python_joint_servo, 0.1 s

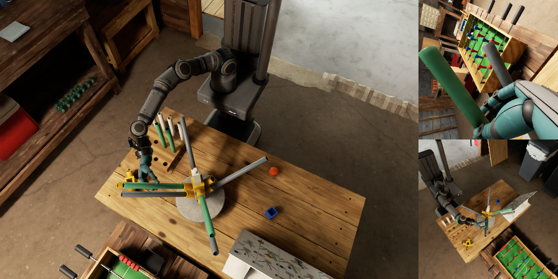R joints 29 65 51 48 23 39 57, 739 77 1030, 32 94 13, 67 -13 -73, 15, tips 9 25 106, 20 53 106, 3 53 108. Torso joints 479. Base. Camera 921 433 1918, -42 -27 -87, -49 87 -3
arm.servo_j([0.506, 1.127, 0.894, 0.841, 0.407, 0.683, 0.993])
arm.gripper.move(0.015)
arm.move_thumb(0.009, 0.025, 0.106)
arm.move_index(0.020, 0.053, 0.106)
arm.move_middle(0.003, 0.053, 0.108)
torso.move(0.479)
base.move(0.000, 0.000, 0.000)

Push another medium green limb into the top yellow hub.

arm.servo_j([0.543, 1.110, 0.920, 0.937, 0.424, 0.628, 0.958])
arm.gripper.move(0.000)
arm.move_thumb(0.013, 0.050, 0.099)
arm.move_index(0.018, 0.039, 0.101)
arm.move_middle(0.004, 0.043, 0.104)
